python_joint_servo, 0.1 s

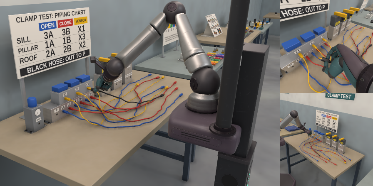R joints 35 47 52 111 67 -52 -17, 619 -7 149, 49 25 -84, 43 -90 -2, 2, tips 17 34 106, 18 58 107, 6 45 63, -10 43 56, -22 42 51. Torso joints 743. Base. Camera -227 1044 671, 45 -81 -37, -87 -49 2
arm.servo_j([0.617, 0.819, 0.916, 1.931, 1.174, -0.907, -0.298])
arm.gripper.move(0.002)
arm.move_thumb(0.017, 0.034, 0.106)
arm.move_index(0.018, 0.058, 0.107)
arm.move_middle(0.006, 0.045, 0.063)
arm.move_ring(-0.010, 0.043, 0.056)
arm.move_little(-0.022, 0.042, 0.051)
torso.move(0.743)
base.move(0.000, 0.000, 0.000)

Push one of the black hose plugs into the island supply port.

arm.servo_j([0.382, 0.881, 0.927, 1.846, 1.320, -1.165, -0.195])
arm.gripper.move(0.000)
arm.move_thumb(0.020, 0.043, 0.102)
arm.move_index(0.020, 0.051, 0.104)
arm.move_middle(0.006, 0.045, 0.062)
arm.move_ring(-0.010, 0.044, 0.055)
arm.move_little(-0.021, 0.042, 0.051)
